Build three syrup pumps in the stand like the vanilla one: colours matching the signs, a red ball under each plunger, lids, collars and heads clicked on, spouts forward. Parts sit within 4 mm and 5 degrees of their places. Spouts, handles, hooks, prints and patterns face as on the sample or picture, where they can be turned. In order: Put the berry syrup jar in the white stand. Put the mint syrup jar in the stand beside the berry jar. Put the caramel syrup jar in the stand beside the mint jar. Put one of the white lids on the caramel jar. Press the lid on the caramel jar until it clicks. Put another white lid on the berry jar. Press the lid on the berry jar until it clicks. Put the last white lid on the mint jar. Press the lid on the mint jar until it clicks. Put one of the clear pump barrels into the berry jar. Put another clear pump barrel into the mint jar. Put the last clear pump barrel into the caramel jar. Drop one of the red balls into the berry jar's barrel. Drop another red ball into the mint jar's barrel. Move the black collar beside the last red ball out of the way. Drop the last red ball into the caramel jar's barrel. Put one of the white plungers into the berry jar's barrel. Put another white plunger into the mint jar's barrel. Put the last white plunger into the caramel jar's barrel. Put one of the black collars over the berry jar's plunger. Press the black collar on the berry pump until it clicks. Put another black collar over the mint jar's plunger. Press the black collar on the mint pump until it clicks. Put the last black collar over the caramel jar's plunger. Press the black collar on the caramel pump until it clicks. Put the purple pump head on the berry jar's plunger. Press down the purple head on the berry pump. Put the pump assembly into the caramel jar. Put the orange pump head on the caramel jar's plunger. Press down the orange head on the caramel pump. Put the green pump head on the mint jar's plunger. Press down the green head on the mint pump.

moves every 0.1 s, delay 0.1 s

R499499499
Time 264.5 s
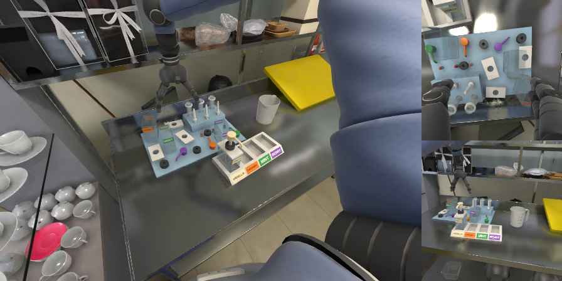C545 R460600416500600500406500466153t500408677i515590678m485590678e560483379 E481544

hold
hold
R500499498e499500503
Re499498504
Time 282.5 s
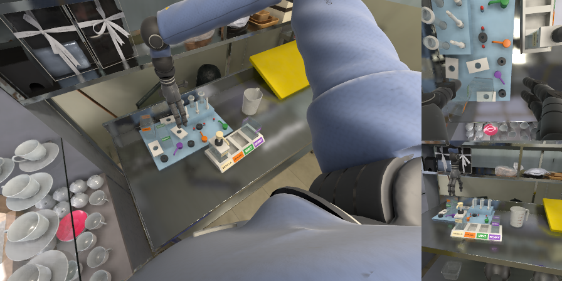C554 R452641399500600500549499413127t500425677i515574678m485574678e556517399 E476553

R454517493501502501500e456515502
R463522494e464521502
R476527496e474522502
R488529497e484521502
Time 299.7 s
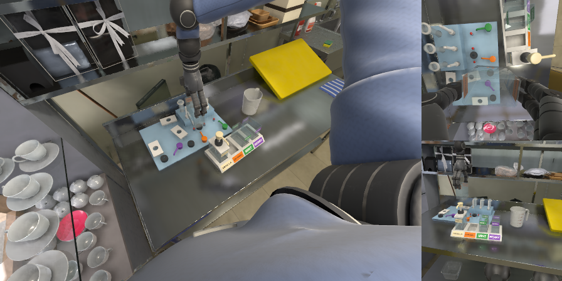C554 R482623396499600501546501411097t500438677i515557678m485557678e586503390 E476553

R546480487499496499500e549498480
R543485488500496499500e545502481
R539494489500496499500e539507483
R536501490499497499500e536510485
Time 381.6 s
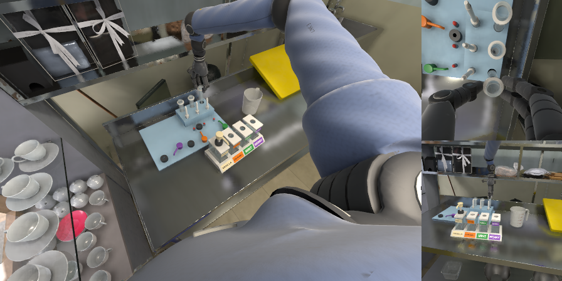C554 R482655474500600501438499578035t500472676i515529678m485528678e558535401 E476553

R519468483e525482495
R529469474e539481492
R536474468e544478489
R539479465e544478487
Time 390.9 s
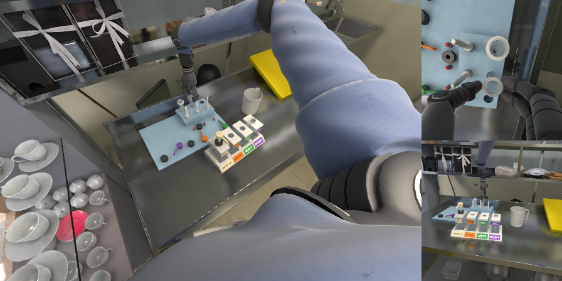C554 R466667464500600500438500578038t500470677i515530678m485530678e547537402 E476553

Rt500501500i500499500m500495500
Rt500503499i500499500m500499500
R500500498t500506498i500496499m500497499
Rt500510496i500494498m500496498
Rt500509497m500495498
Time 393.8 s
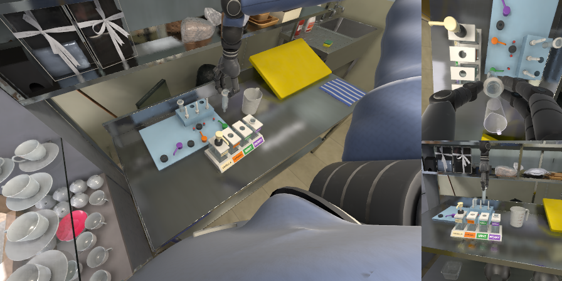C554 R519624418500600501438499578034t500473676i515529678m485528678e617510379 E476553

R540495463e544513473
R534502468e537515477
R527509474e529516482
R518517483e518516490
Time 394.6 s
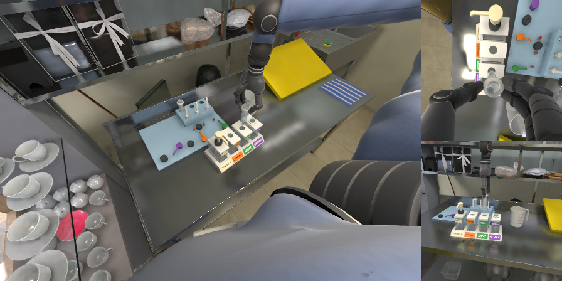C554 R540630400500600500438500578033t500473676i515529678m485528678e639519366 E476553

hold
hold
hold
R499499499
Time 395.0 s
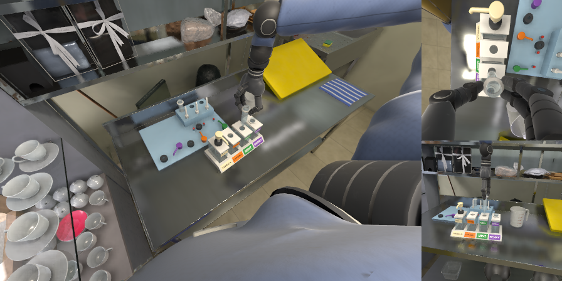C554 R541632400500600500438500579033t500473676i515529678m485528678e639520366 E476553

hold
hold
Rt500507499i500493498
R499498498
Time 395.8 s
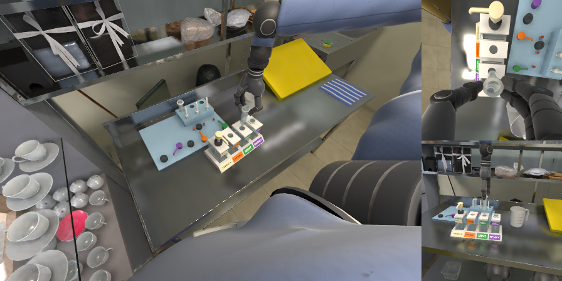C554 R541632400500600500438500579034t500472677i515528678m485528678e639520366 E476553

R499513497
R499515497
R499517497
R499517498e500507502
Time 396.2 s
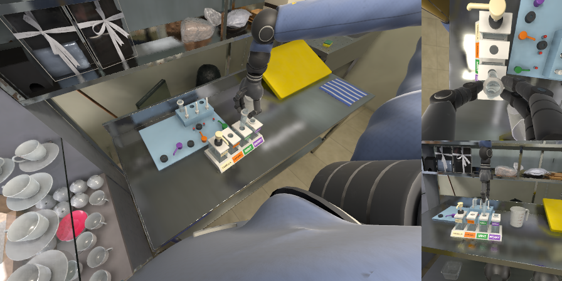C554 R540638399500600500438500579034t500472677i515528678m485528678e639522368 E476553

R500520499e500507502
R500522499e499509503
R500526499e498511504
R500528498
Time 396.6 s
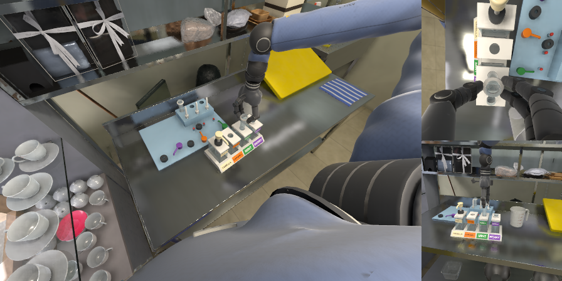C554 R540647399500600500438500579034t500472677i515528678m485528678e637525369 E476553

R500529499
R500527499e502520503
R500520499e504521501
R500512498e505517499
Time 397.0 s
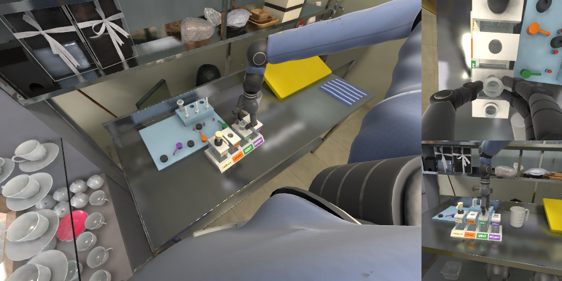C554 R541659399500600500438500578034t500472677i515528678m485528678e635530372 E476553

R500504498
hold
hold
Rt500506499i500495499m500495499
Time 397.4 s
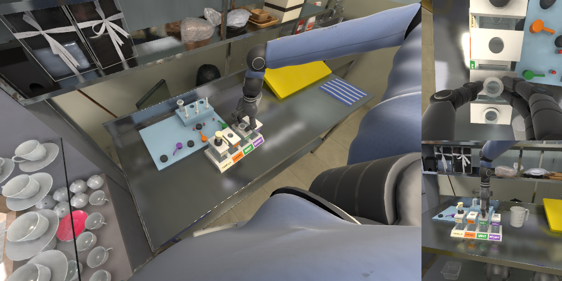C554 R541662399500600500438500579034t500472677i515528678m485528678e636534372 E476553

R499499498t500502500i500498500m500498500
R499498498t500499500i500501500m500501500
R499496498t500498500i500502500m500502500
R500491498t500496500i500503500m500503500
R499483499t500496500i500504500m500504500
R496474500t500488500i500512500m500512500
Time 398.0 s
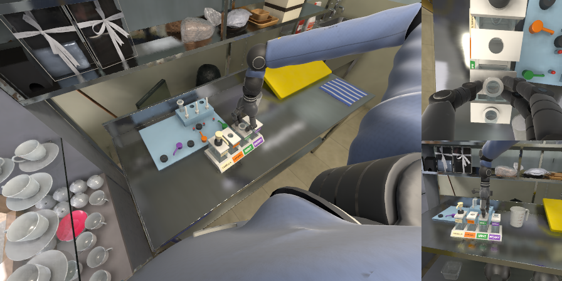C554 R541661399500600500438500579038t500470677i515531678m485530678e636533372 E476553

R491470503t500489499i500509500m500510500
R480471510
R468476518i500502500e473482518
R457483524
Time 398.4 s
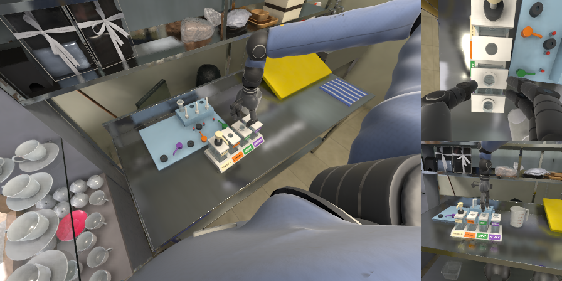C554 R537651402500600501438499579060t500458677i515540678m485540678e634530373 E476553

R452488527
R450493528
R451495528e452493525
R450496529e451493523
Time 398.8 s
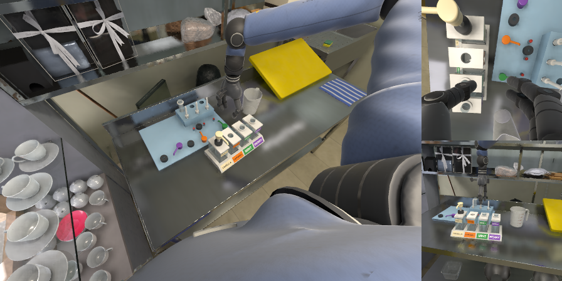C554 R519646412501600500438501579061t500457676i515541678m485541678e616523383 E476553

R450496528e450496521
R450497528e451499519
R450496528e450500517
R450496528e450500515
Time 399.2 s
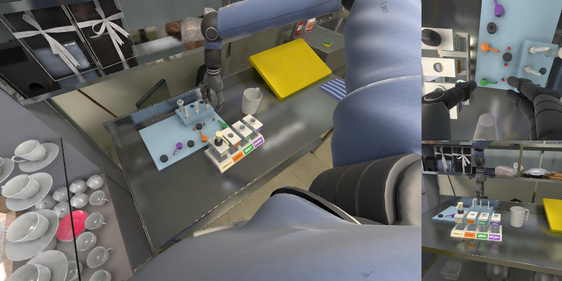C554 R498645424501600499438501579061t500457676i515541678m485541678e594521392 E476553

R450497528
R450496529
R450497528
R450498528e443506508
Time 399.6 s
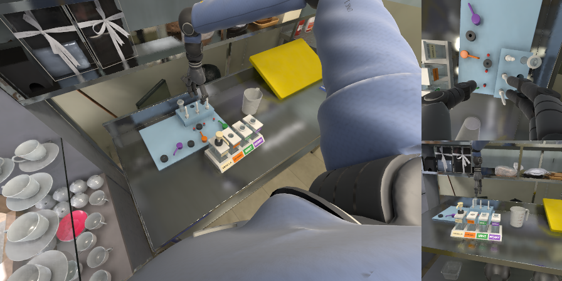C554 R477644437501600499438501578061t500457676i515541678m485541678e572521398 E476553

R451501527e442508506
R456507525e447511504
R463514521e453517503
R475520514e467519502
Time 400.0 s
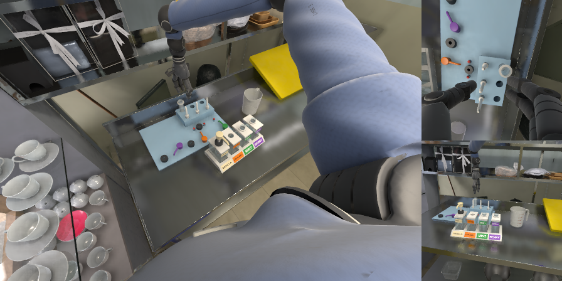C554 R458646448501600499438501578061t500457676i515541678m485541678e549523400 E476553

R486523507e479520502
R496521502
R500513500
R501507498
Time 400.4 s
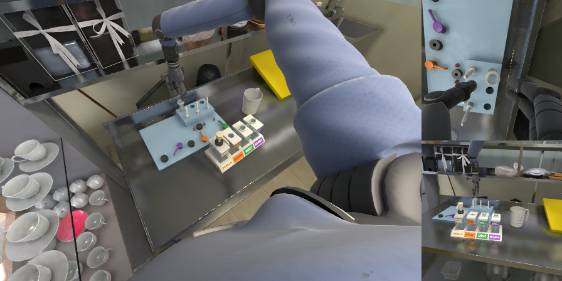C554 R450655453501600500438501578061t500457676i515541678m485541678e539529401 E476553

hold
R499499498
hold
hold
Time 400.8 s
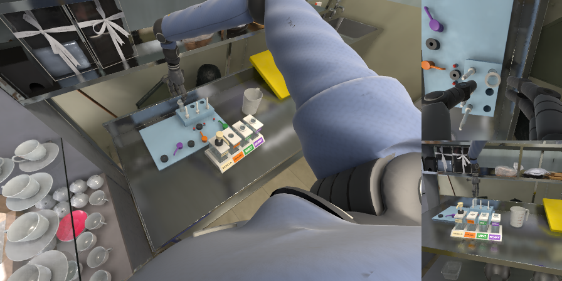C554 R450657453500600500438500578061t500457676i515541678m485541678e539531401 E476553

hold
hold
R500505499t500505500i500495500m500495500
R499511500
R499517500t500505500i500495500m500495500
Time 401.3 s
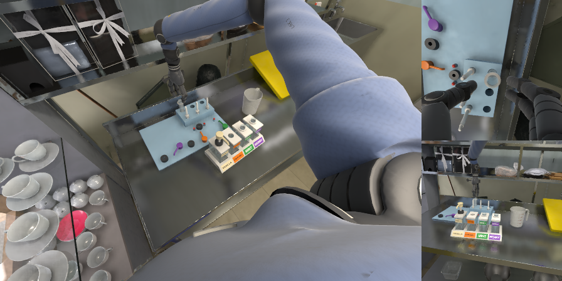C554 R450659453500600500438500578057t500459676i515539678m485539678e539531401 E476553

R499518500t500505500i500495500m500495500
R499516498t500505500i500495500m500495500
R499510498t500505500i500495500m500494500
R500505498t500505500i500495500m500494500
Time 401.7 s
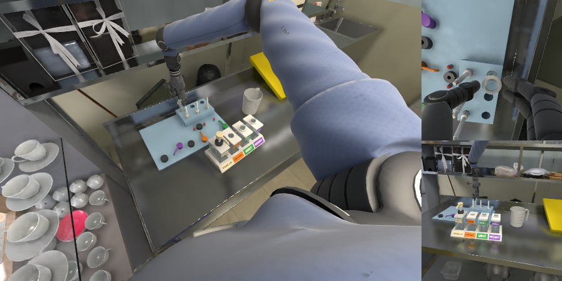C554 R450666453500600500438500578045t500465676i515533678m485533678e538537401 E476553

R500502498t500505500i500495500m500494500
R499500498t500505500i500495500m500494500
R499500499t500505500i500495500m500494500
Rt500499500i500500499m500499500e495502500
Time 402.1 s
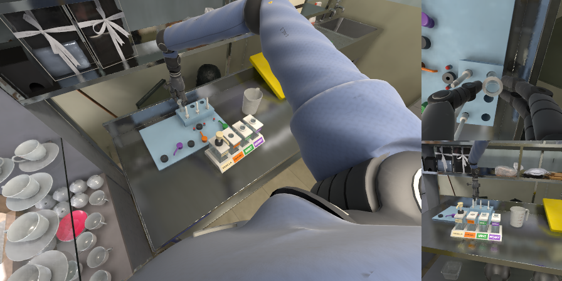C554 R450667453500600500438500578035t500470677i515528678m485527678e538538402 E476553

Rt500503499i500497499m500498499
Rt500506498i500496498m500496498
Rt500509497i500494498m500494498
R500498498t500508498i500494499
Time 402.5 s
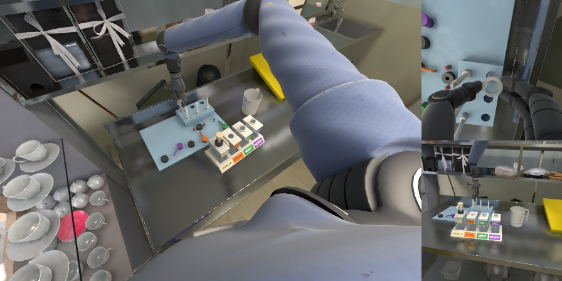C554 R450668453500600500438500578034t500471676i515527678m485526678e537538402 E476553

R500496498
R499492498
R499483498
R500474498
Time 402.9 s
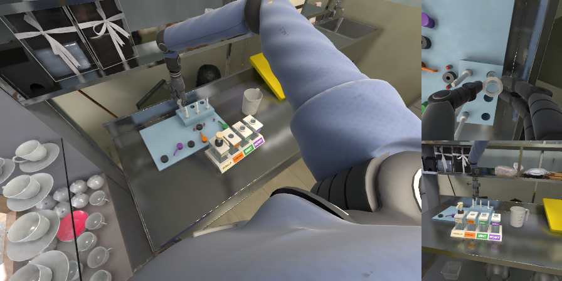C554 R450667453500600500438500578033t500471676i515527678m485526678e538538401 E476553

R500468498e500485498
R500466498e499481497
R503463495
R508461491
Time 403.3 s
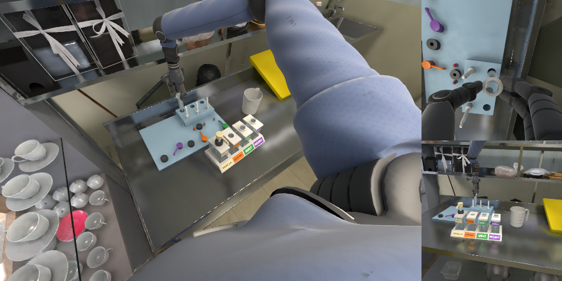C554 R450653453500600501438499579033t500471676i515527678m485526678e540530401 E476553

R518464482
R526466474
R533471469e542481495
R537476465e544484494
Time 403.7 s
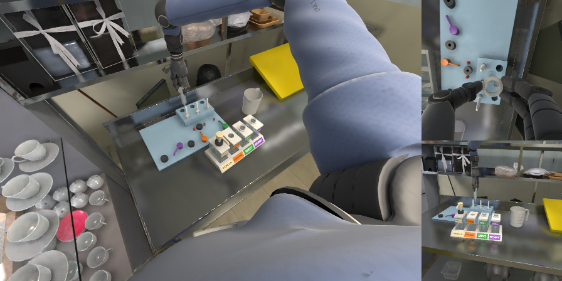C554 R459639445500600501438499578033t500471676i515527678m485526678e552521399 E476553

R538481463e546489493
R539484462e546493492
R540487461e546496491
R540487461e545494489
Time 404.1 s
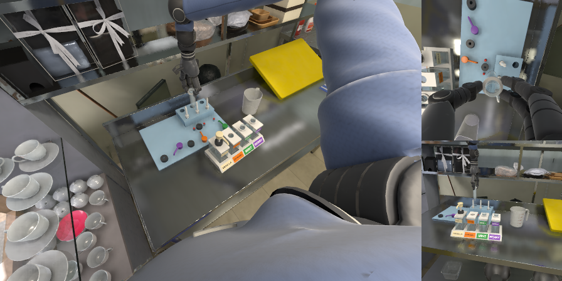C554 R475631431500600501438499578033t500471676i515527678m485526678e571514396 E476553

R540488461e540483485
R540487461e541481482
R540488461e543489482
R540488461e547497482
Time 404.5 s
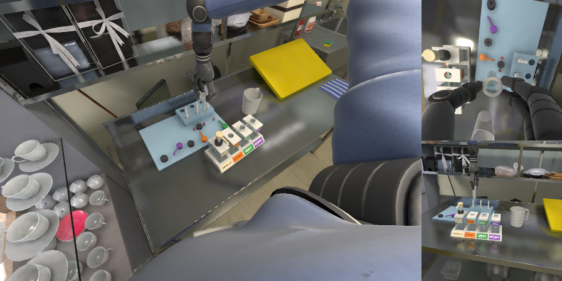C554 R492627416500600501438499579033t500471676i515527678m485526678e590507390 E476553

R541488461e547500481
R541489461e546503480
R541492461e545506479
R539495462e544510479
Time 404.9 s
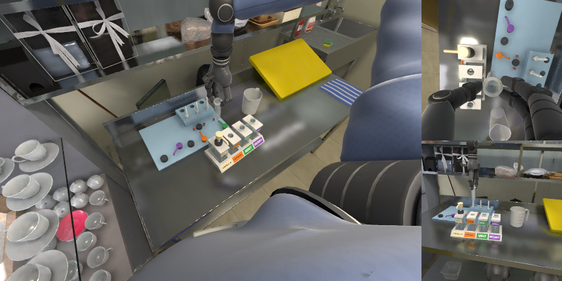C554 R509622400499600501438499578033t500471676i515527678m485526678e609507382 E476553

R534502467e538510481
R527509473
R517517482
R509521490
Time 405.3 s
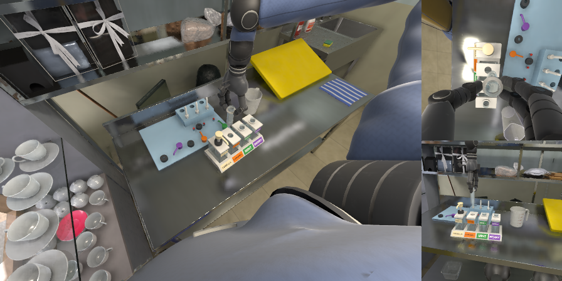C554 R522624389500600501438499579033t500471676i515527678m485526678e624510375 E476553

R503519495
R500512498
R499506498
hold
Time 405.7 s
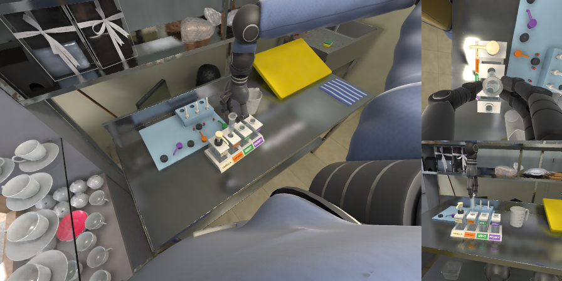C554 R524632387500600500438500579033t500471676i515527678m485526678e626515375 E476553

hold
hold
hold
hold
hold
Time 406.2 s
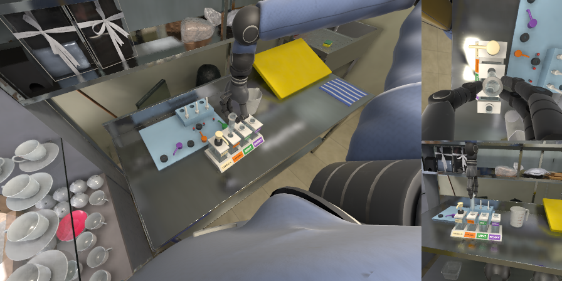C554 R524632387500600500438500579033t500471676i515527678m485526678e626515375 E476553

hold
R501504498500500501500
R502509498499500502500
R502514498498500503500
R500516499498500503500e509512497
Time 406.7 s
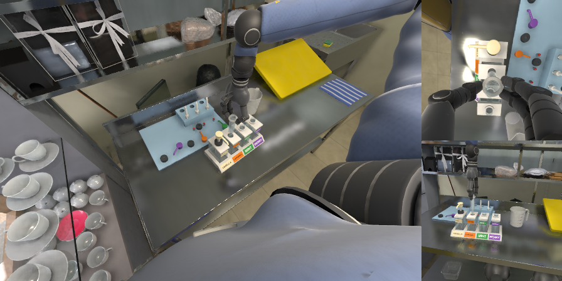C554 R524635387498600499438500579033t500471676i515527678m485526678e628517375 E476553

R499517499e504510500
R499517498e503509501
R499520498
R500522498
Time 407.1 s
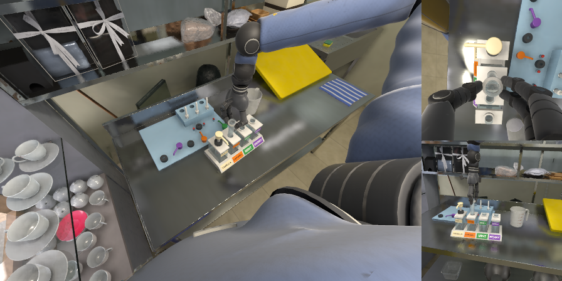C554 R524643387496600497438500579033t500471676i515527678m485526678e628521375 E476553

R500526499
R500529499
R500529499
R499527498e503526503
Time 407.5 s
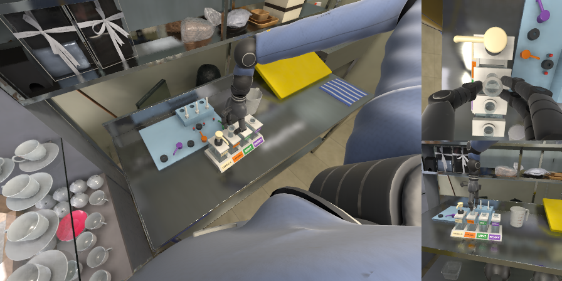C554 R524655387496600497438500579033t500471676i515527678m485526678e627526378 E476553

R499520498e505523501
R500512498
R499504499
hold
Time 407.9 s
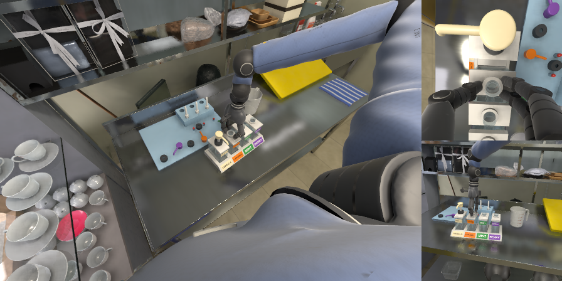C554 R524662387496600498438500579033t500471676i515527678m485526678e626534379 E476553

hold
hold
Rt500504499i500497499m500498500
R500499499t500501500i500499500m500500501
R500498499t500498500i500502500m500502500
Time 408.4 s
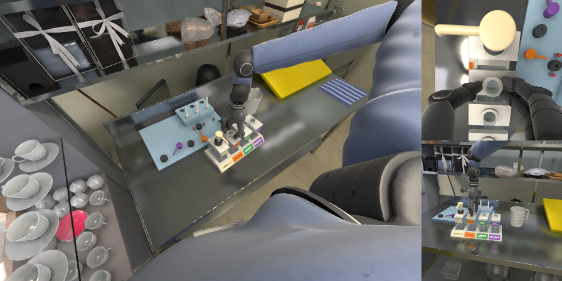C554 R524662387496600498438500579033t500471676i515527678m485526678e626534380 E476553

R499497498t500497500i500503500m500503500
R499494498t500496500i500504500m500504500
R499489498t500495500i500506500m500507500
R500483498
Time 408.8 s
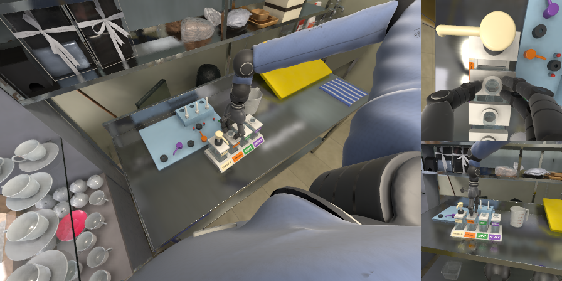C554 R524661387496600498438499579039t500468676i515530678m485529678e626533379 E476553

R499480498
R499482499m500502500
R499488499
R499494498
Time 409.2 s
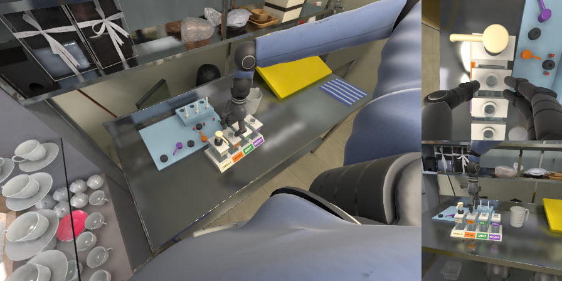C554 R524655387496600498438499579048t500464677i515535678m485534678e628531378 E476553

hold
R499498499
hold
hold
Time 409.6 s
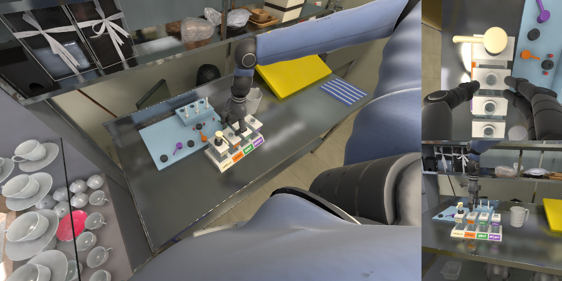C554 R524654387496600498438500579048t500464677i515535678m485535678e628530378 E476553

hold
R500492498t500508500i500491500m500492500
R499484499t500501500i500498500m500499500e505493496
R498476500t500505499i500496499m500496499e505488495
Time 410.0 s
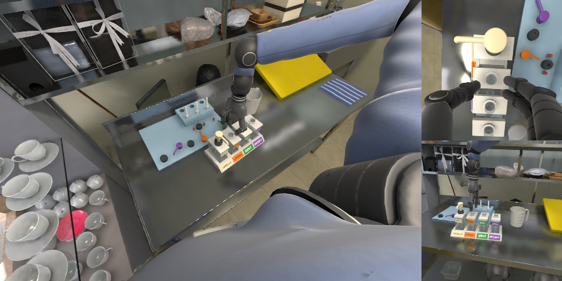C554 R524652387496600498438499579042t500467677i515531678m485531678e628530377 E476553

R496473503t500505500i500494500m500495500
R491480509500498500500t500505500i500495500m500495500
R486489515500494500500t500504500i500495500
R486498516500488500500t500500501i500499500m500500501
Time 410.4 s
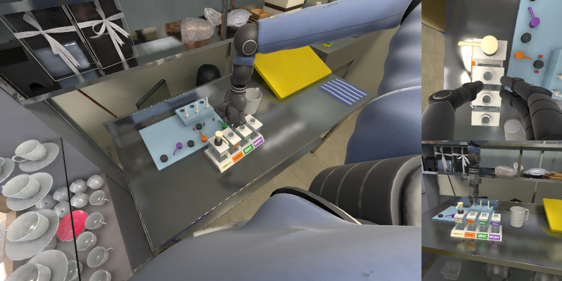C554 R522643390496600498437499577032t500472676i515526678m485527678e628525377 E476553

R488501513501483500500t500503499i500497499m500498499
R491502509501481500500t500502500i500498500m500497500e490498506
R492502508502480500500t500503499m500498499e492496505
R492502507502480500500t500504499i500497499m500496499
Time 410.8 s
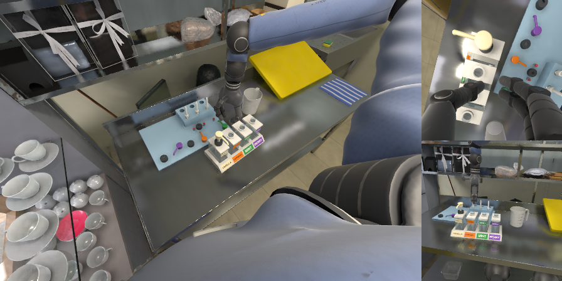C554 R518644396496600497420499560028t500474676i515524678m485525678e622524380 E476553

R493503506501480500500t500500501i500499500m500500501
R493503506501480500500t500502500i500498500m500498500
R494503507501480501500t500499500i500500501m500501500
R493503507501481501500t500499500i500501500m500499500
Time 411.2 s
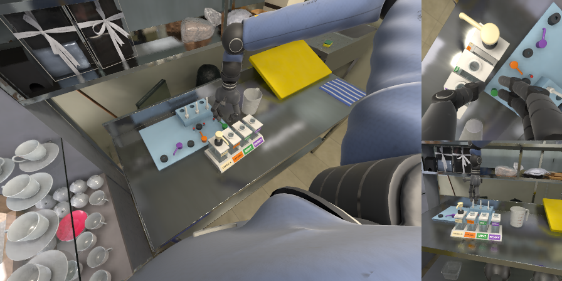C554 R515646399497600498406498534024t500476676i515522678m485524678e618524383 E476553

R493503506501481500500e493499504
R493503506502480500500i500501500m500500501e492498504
R493503506502480500500e492499504
R494503506501480500500e493501504
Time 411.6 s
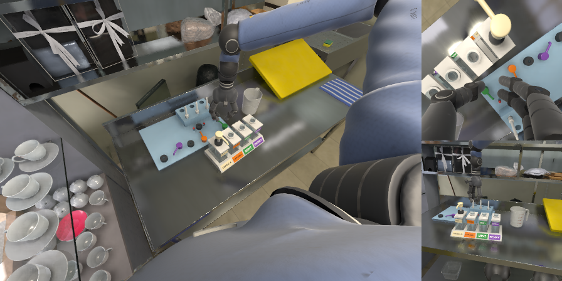C554 R512648402497600498400497506026t500475676i515523678m485523678e614523384 E476553

R494504506501480500500e493501504
R494504506501480500500e493501504
R493504506501481500500e493500504
R493504506501481500500
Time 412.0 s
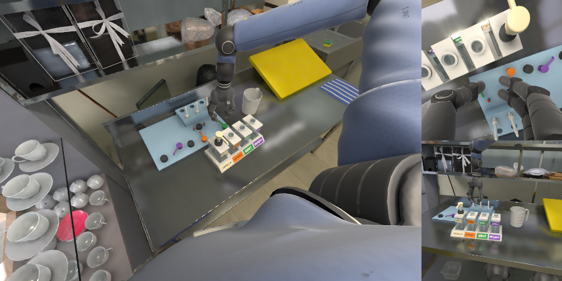C554 R510650405497600498403497477026t500475676i515523678m485524678e610522386 E476553

R493503506501480500500
R493503506501480500500
R494504506501480500500
R494504506501480500500e492499504
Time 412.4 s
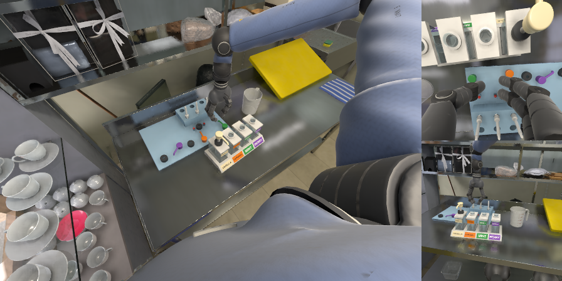C554 R507652409498600498413497451026t500475676i515523678m485524678e606522388 E476553

R493504506501480500500e491498504
R493503507501480500500e491499504
R493504506501481500500e491501504
R493503506501481500500
